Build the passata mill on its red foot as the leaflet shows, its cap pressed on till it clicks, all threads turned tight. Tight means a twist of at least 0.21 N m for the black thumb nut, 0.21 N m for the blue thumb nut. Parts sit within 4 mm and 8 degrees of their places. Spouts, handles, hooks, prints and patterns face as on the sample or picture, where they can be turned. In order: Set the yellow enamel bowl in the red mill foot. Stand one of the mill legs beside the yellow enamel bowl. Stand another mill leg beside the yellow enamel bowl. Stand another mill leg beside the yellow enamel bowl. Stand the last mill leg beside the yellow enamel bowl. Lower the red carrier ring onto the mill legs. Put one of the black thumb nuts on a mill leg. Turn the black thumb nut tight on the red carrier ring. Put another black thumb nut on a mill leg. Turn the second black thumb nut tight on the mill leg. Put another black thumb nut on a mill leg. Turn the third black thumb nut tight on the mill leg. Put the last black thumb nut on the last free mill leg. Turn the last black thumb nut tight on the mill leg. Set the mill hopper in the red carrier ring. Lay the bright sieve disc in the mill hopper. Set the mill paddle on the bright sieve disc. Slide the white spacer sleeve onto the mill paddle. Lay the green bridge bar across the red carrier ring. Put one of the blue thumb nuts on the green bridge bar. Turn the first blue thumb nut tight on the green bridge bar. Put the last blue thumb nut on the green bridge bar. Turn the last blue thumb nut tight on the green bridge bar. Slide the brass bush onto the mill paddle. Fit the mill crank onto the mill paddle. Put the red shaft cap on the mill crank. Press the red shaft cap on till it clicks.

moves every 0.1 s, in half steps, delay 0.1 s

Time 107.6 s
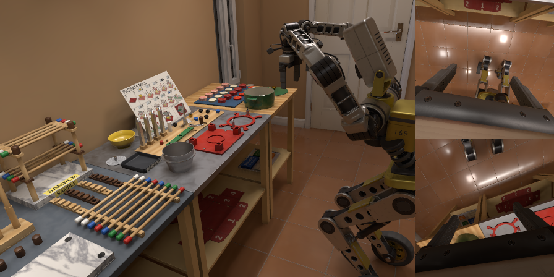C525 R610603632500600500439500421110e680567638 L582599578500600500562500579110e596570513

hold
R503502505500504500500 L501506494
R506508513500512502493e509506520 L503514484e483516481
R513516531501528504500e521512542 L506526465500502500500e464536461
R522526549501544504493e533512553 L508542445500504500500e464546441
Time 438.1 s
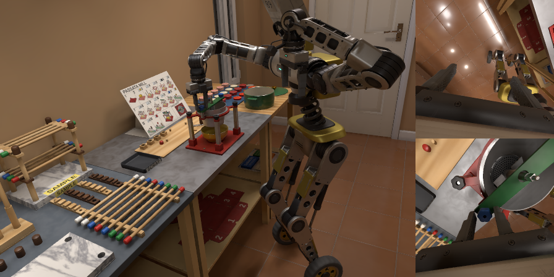C525 R484622592500600500584500554036e506563661 L567580500500600500478500598110e618560463

R500500500500394500500
R500500502500392500500
R500500500500390500500
R500500500500390500500e498506500
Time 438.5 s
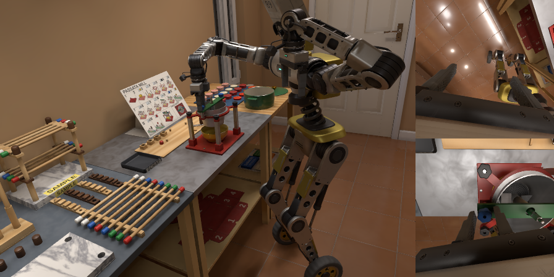C525 R484622593500600500519500598036e506565662 L567580500500600500478500598110e618560463

R498500500500392500500
R500500500500392500500
R500500500500390500500
R500500500500390500500
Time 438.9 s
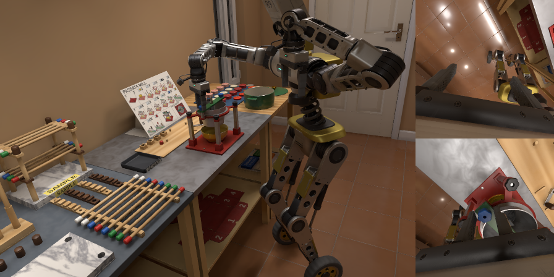C525 R484622593500600500440500580036e505567662 L567580500500600500478500598110e618560463

R500500500500392500500e500504502
R500502500500392500500
R500500500500392500500
R500500500500392500500
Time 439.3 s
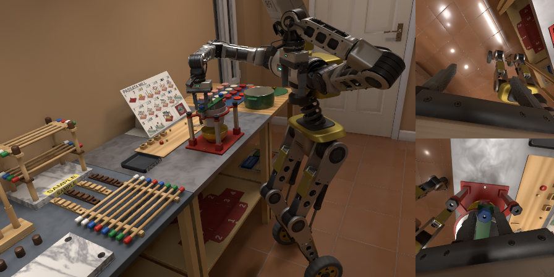C525 R484623593500600500400500509036e505569662 L567580500500600500478500598110e618560463

R500500500500390500500
R500500500500390500500
R500500500500392498500e500502500
R500500500500392498500
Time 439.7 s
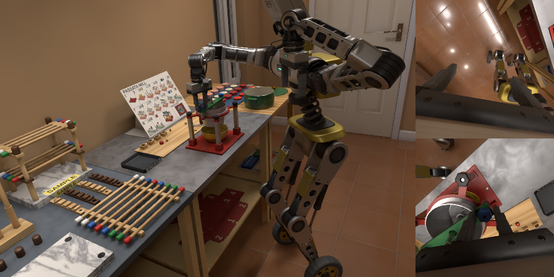C525 R484622593500600500426500432036e504571662 L567581500500600500478500598110e618560463

R500500500500392500500
R500500500500390500500
R500500500500390500500
R500500500500392500500e500500500
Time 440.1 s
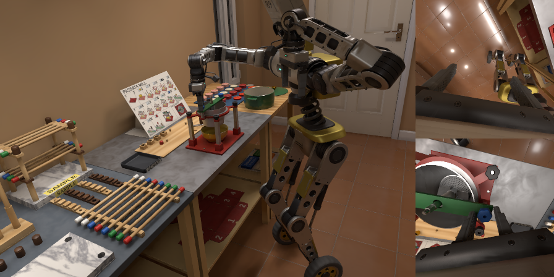C525 R484622593500600500490500400036e504573662 L567580500500600500478500598110e618560463

R500500500500398500500
R500500500500406500500
R500500500500432500500
R500500500500470500500
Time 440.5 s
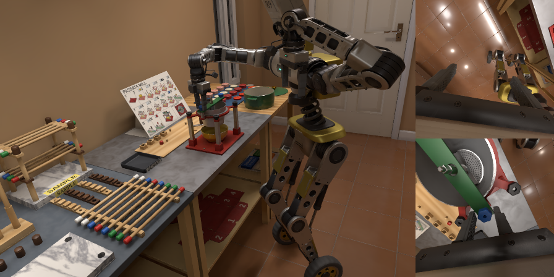C525 R484622593500600500568500426036e504574662 L567580500500600500478500598110e618560463

R500500500
R500500500500500500500
hold
R500500500500500500476
hold
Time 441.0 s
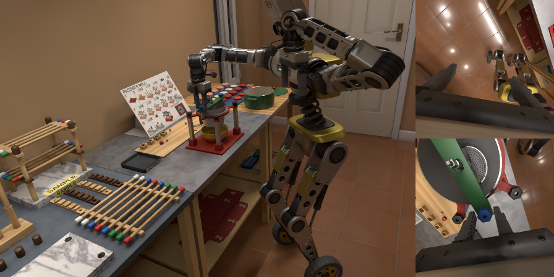C525 R484622593500600500573500432036e504574662 L567580500500600500478500598110e618560463

hold
hold
R500500500500524500500
R500500500500566500500
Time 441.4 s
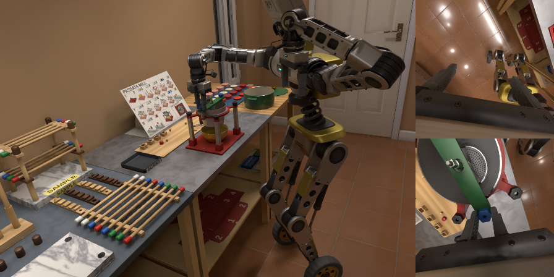C525 R484622593500600500571500430026e504574662 L567580500500600500478500598110e618560463

R500500500500596500500
R500500500500606500500e502488500
R500500500500610500500
R500500500500610500500
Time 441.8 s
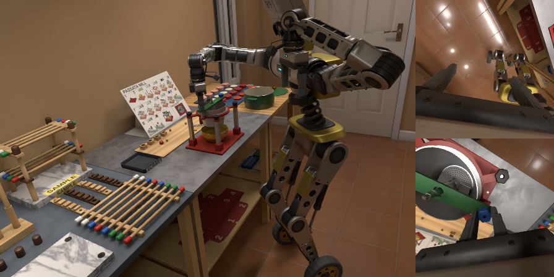C525 R484622593500600500507500400026e504573662 L567580500500600500478500598110e618560463

R500500500500608500500
R500500500500608500500
R500500500500610500500
R500500500500610500500e501488496
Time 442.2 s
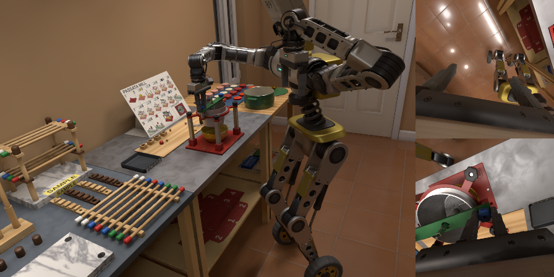C525 R484622593500600500431500428026e505572662 L567580500500600500478500598110e618560463

R500500500500608500500
R500500500500608500500
R500500500500610500500
R500500500500610500500e502488498
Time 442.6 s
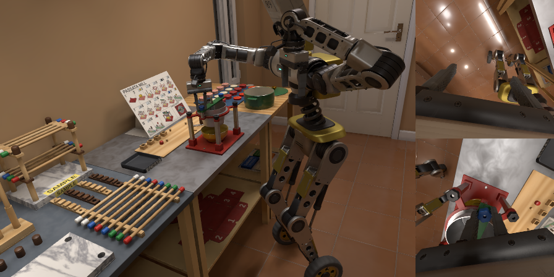C525 R484623593500600500400500492026e505570662 L567580500500600500478500598110e618560463

R500500500500608500500
R498500500500608500500
R498500500500610500500
R498500500500610500500
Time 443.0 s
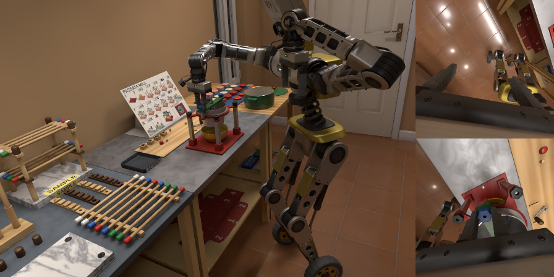C525 R485623593500600500427500568026e505568662 L567580500500600500478500598110e618560463

R498500500500608500500e502486498
R498500500500608500500
R498500500500608500500
R498500500500608500500
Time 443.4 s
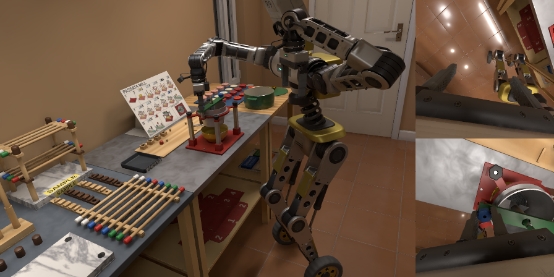C525 R485623593500600500511500599026e506566662 L567580500500600500478500598110e618560463

R498500500500584500500
R500498500500542500500
hold
hold
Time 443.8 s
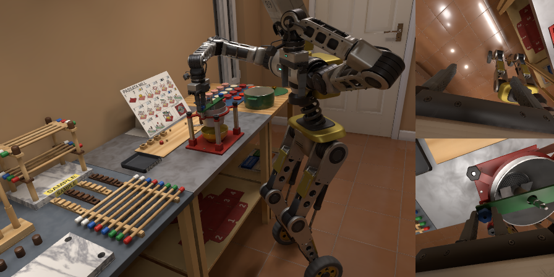C525 R484623593500600500556500583027e506565662 L567580500500600500478500598110e618560463

R500500498500522500500e502490498
R500500498500540500500
R500500498500546500500
R500500500500544500500
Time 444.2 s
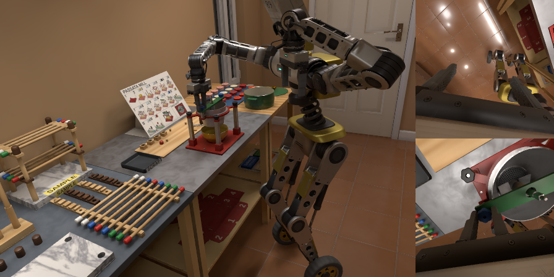C525 R484623593500600500570500571027e506563661 L567580500500600500478500598110e618560463

R500500500500528500500
hold
hold
R500500500500520500500
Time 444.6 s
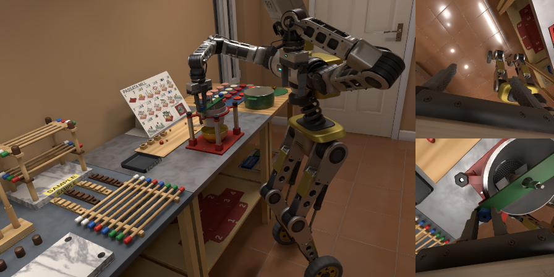C525 R484623593500600500581500558025e506563661 L567580500500600500478500598110e618560463

R500500500500540500500
R500500500500548500500
R500500500500546500500
R500500500500530500500
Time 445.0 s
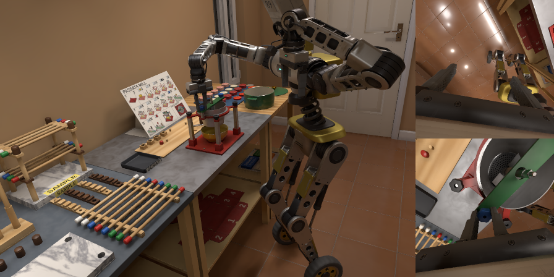C525 R484623593500600500592500539025e506562661 L567580500500600500478500598110e618560463

hold
hold
R500500500500504500510
hold
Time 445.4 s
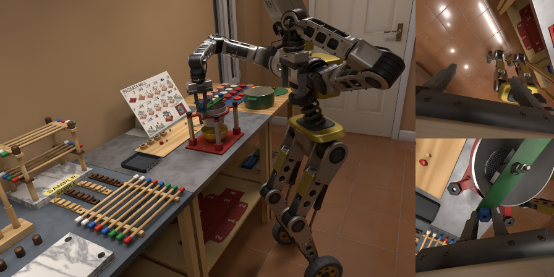C525 R484623593500600500596500528026e506562661 L567580500500600500478500598110e618560463

hold
hold
hold
hold
R500486500
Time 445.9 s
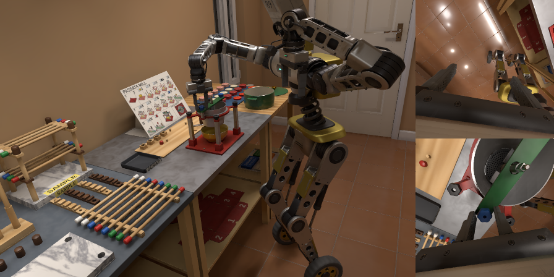C525 R484623593500600500596500527036e507562661 L567580500500600500478500598110e618560463

R500472500
R499460506500504500500
R495458515500510500500
R490472543500516500500
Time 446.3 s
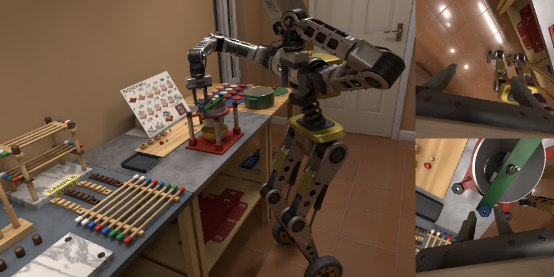C525 R484617593500600500597500525036e507560662 L567580500500600500478500598110e618560463

R483490572500522500500
R479506592500524500500
R478518598500524500500e532516569
R478522600500524500500e535518565
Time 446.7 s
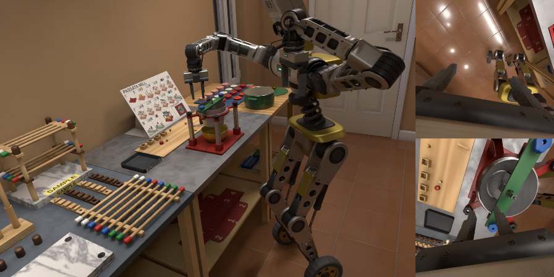C525 R480615610500600500600500508036e512561673 L567580500500600500478500598110e618560463

R478524600502524500503e534524559
R478528598502524498500e537524555
R478530598500524500500
R479532596500524500500
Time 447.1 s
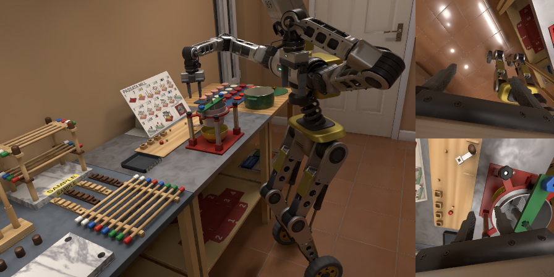C525 R475620632500600500599500489039e520566686 L567581500500600500478500598110e618560463

R479536596502524500500
R477538595502524500500
R477540593500524500500
R479544592500524500500
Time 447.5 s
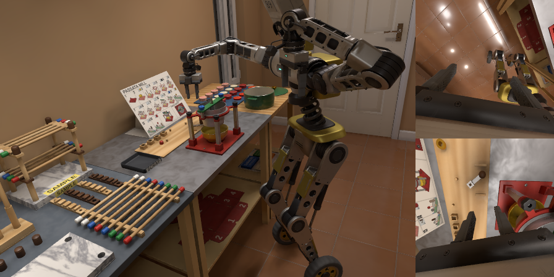C525 R470628653500600500596500471039e527572696 L567580500500600500478500598110e618560463

R479546592502524500500
R480548590502524500500
R480550588500524500500
R480550588500524500500
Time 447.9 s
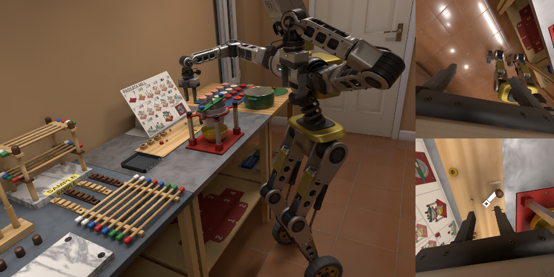C525 R466639674501600500588500453039e532577700 L567580500500600500478500598110e618560463

R480552588500522502500
R480554586502524502500e491506494
R481558580502524500500
R483560562500522500500
